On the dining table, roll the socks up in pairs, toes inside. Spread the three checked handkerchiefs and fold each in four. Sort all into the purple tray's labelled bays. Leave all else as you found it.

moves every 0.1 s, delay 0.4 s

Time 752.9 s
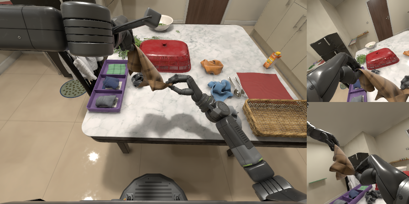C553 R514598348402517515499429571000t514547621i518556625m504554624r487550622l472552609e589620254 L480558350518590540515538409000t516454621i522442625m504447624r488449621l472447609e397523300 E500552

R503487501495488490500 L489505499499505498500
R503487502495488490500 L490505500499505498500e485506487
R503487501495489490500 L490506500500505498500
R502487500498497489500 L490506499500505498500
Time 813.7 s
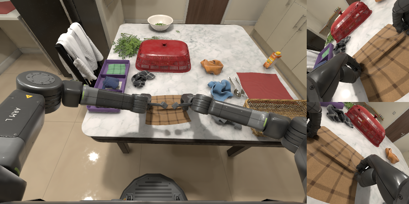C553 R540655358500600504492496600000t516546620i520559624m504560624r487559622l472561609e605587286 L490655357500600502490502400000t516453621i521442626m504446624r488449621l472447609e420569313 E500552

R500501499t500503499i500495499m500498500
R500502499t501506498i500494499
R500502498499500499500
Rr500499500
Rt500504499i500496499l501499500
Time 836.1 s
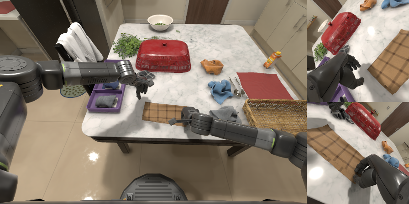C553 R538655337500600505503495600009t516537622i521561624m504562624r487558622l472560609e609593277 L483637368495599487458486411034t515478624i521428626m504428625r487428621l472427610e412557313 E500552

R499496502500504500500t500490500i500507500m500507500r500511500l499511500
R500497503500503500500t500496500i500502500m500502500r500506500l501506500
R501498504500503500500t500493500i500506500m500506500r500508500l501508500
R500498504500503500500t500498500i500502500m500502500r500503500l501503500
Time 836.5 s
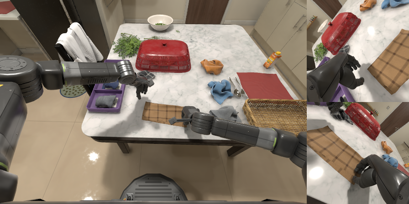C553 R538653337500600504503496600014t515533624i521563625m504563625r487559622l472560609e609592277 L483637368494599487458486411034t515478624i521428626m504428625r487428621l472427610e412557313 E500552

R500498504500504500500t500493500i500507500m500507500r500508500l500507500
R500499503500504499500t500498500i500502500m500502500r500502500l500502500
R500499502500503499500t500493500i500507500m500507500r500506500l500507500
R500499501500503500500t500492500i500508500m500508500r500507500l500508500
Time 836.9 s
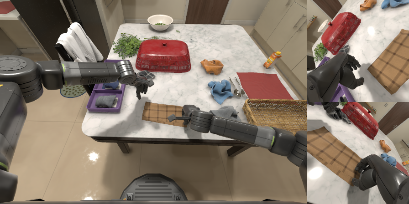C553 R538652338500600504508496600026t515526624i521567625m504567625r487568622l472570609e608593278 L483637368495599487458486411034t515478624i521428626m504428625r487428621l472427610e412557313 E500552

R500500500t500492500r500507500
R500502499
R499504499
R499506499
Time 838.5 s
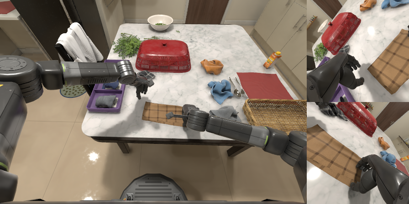C553 R539655340501600504515496599052t515513624i521580625m504580625r487581622l472583610e605595279 L483637368495599487458486411034t515478624i521428626m504428625r487428621l472427610e412557313 E500552

R500502499501499500500
R500501498501498500500t500503500r500495500l500496500
Rt501509500i500496500m500498500r500495500l500495500
R499502497500498500500t500501500i500499500m499500500r500498500l500497500
R499502497500498500500t501508500i500496500m500497500r500497500l500496500
R499501497501498500500t500501500i500499500m500498500r500501500l500501500
R500501497501498499500t501504500i500497500r500497500l500497500
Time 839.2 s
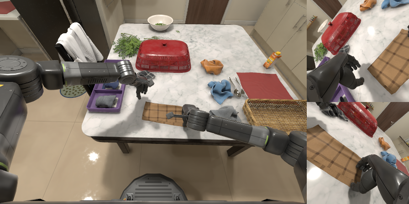C553 R539655340500600504514496599051t515513624i521579625m504579625r487579622l472581610e606595279 L483637368495599487458486411034t515478624i521428626m504428625r487428621l472427610e412557313 E500552

R500502497501498499500t501513498i500493499m500497499r500496500l500497500
R500502497500498500500t502519496i500490498m500495499l500496500
R500501498500498500500t500498501i500501501m500499501r500501500l500501500
R500500498t500497502i500501501m500500501r500498500l500498500
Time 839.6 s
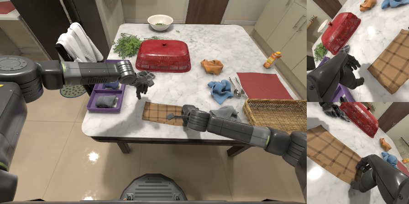C553 R538655339500600504511496599043t515518624i521576625m504577625r487575622l472577610e606594279 L483637368495599487458486411034t515478624i521428626m504428625r487428621l472427610e412557313 E500552

R499501497501498500500t499494502r500498500
Rt500496501i500500499m500499500r500499500l500499500
R500502497500498500500t500495501i500501500m500498500r500501500l500501500
R500502497500498500500t500494501r500502500l500502500
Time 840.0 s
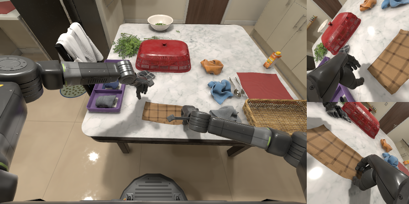C553 R538655339500600504508496600025t516531622i521569624m504573624r487572622l472574610e607594278 L483637368495599487458486411034t515478624i521428626m504428625r487428621l472427610e412557313 E500552

Rt500493501
Rt500492501
Rt500492501
Rt500492501
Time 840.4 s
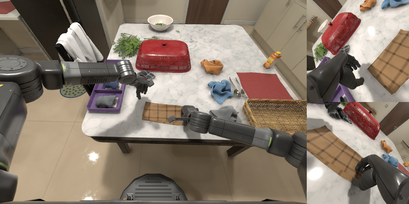C553 R538655339500600505505495600029t515528623i521572625m504573625r487571622l472573610e608594278 L482637368495599487458486411034t515478624i521428626m504428625r487428621l472427610e412557313 E500552

R499503497t500492501
Rt500492501
hold
R500503497499500499500t500492501
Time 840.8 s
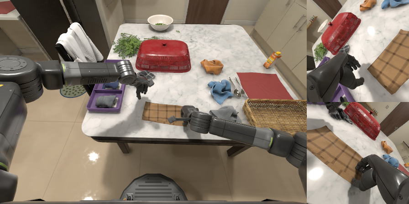C553 R538655339500600505505495600032t515525624i521572625m504572625r487572622l472574610e608594278 L483637368495599487458486411034t515478624i521428626m504428625r487428621l472427610e412557313 E500552

Rt500492502
R500504498499500500500
R500504498498500500500
Rt500498500r500499500l500499500
R500504496499499499500t500499500i500499500m500499500
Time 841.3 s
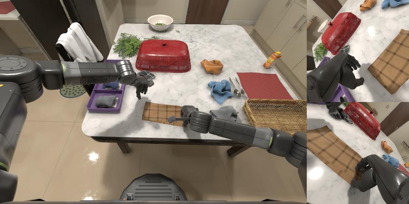C553 R538655338500600504504496600035t515522624i521572625m504572625r487572622l472574610e607594278 L482637368495599487458486411034t515478624i521428626m504428625r487428621l472427610e412557313 E500552

Rt501501500i500498500m500498500r500498500
R501503497501499500500t501505500m500499500r500495500l500495500
R501503497501499500500t501511498i500495499m500497499
R500503496t502518496i500492498m500495499r500496500l501496500
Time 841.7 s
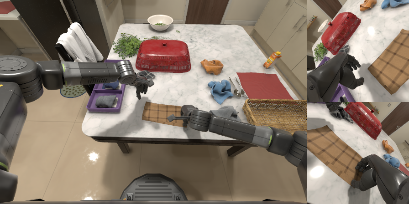C553 R537655338500600502504498600035t514522624i521572625m504572625r487572622l472574610e607593278 L483637368495599487458486411034t515478624i521428626m504428625r487428621l472427610e412557313 E500552

R500503497500499500500r500497500l501497500
R499502497500498500500t501508498m500497500r500497500l500497500
Rt500501500i500498500m500498500l500497500
R499502496500499500500t499496502i500500501m500499501l500499500
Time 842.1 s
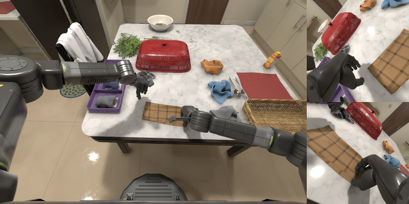C553 R538655338500600502503498600025t515529624i521568625m504570625r487567622l472569610e608593278 L483637368495599487458486411034t515478624i521428626m504428625r487428621l472427610e412557313 E500552

R500503496500499500500t499491502i500503501m500501501r500502500l500502500
R500503496t499489503i500504502r500503500l500504500
R499504496499498500500t499490502m500501501l500502500
R499504496t499490502
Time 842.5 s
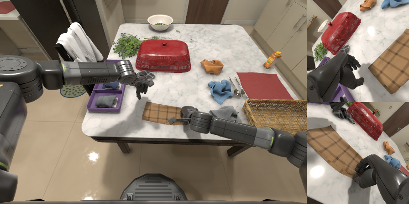C553 R537655337500600503501497600010t516539622i521562624m504565624r487564622l472566610e608593277 L483637368495599487458486411034t515478624i521428626m504428625r487428621l472427610e412557313 E500552

R500504496t499493502i500502501m500499501r500499500
R500504496500499500500
R500504495t500495502
R500504495499499500500t500494501m500499500
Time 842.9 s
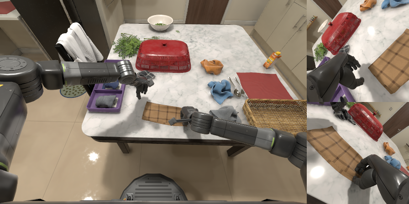C553 R537655337500600503499497600018t515532623i521564625m504567625r487567622l472568610e608593277 L482637368495599487458486411034t515478624i521428626m504428625r487428621l472427610e412557313 E500552

Rt500493502
Rt500492502m500498500
Rt500492502
hold
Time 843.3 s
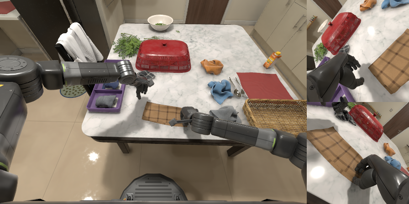C553 R537655336500600504498496600019t515532624i521565626m504566625r487566622l472568610e609593277 L483637368495599487458486411034t515478624i521428626m504428625r487428621l472427610e412557313 E500552

R500499499500500500500t500491501
R500499498
R500499497t500493501m500501500
R500496497
R501491498r500501500
R504486501499499500500t500502500m500501500
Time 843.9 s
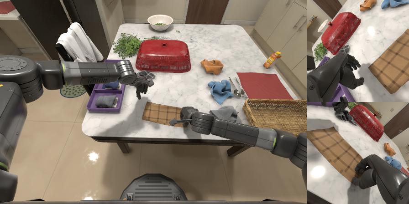C553 R537655336500600503497497600022t515528625i521566626m504564625r487566622l472568610e609593277 L483637368495599487458486411034t515478624i521428626m504428625r487428621l472427610e412557313 E500552

R509483503499497499500t500504499i500501500m500501500r500502500l500501500
R516481505499497499500t500505499m500501500r500501500
R522480505499497500500t500503499i500501500m500502500r500501500
R524479506498497500500m500501500l500501500
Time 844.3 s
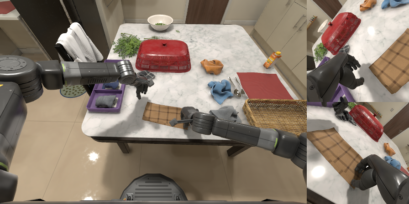C553 R537653336500600503497497600029t515522626i521566626m504565625r487566622l472568610e610592276 L482637368494599487458486411034t515478624i521428626m504428625r487428621l472427610e412557313 E500552

R525479506498497500500
R524479507499496500500
R523480507500495500500
R522480507500495500500
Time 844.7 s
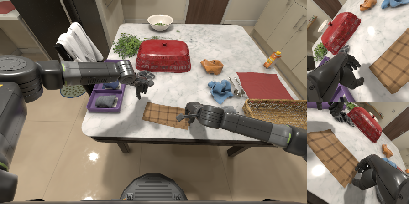C553 R544646337500600501493499600025t515526625i521567626m504567625r487567622l472569610e615586275 L482637368495599487458486411034t515478624i521428626m504428625r487428621l472427610e412557313 E500552

R523481507500495500500
R524481507500495500500
R523482507500496500500
R514488504
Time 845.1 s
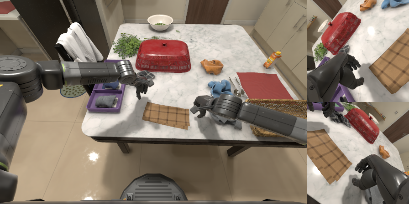C553 R554638340500600500488500599025t515527624i521567626m504567625r487568622l472570610e621577271 L482637368494599487458486411034t515478624i521428626m504428625r487428621l472427610e412557313 E500552

hold
hold
hold
hold
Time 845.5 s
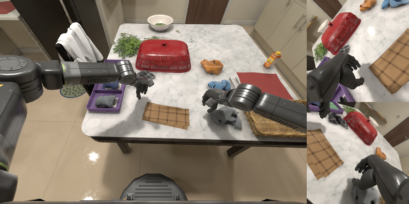C553 R564630344500600500480500598025t515527624i521567626m504567625r487568622l472570610e626569266 L482637368494599487458486411034t515478624i521428626m504428625r487428621l472427610e412557313 E500552

L506499498501507500500t500503500i500497500m500497500r500497500l501496500
L513499497502514499500i500498500m500498500r500498500l501497500
L517499496502518498500t500505500i500495500m500495500r500495500l500495500
L516499496502518498500t500502500i500498500m500498500r500498500l500498500
L516499495502518498500t500505500i500495500m500495500r500495500l500495500
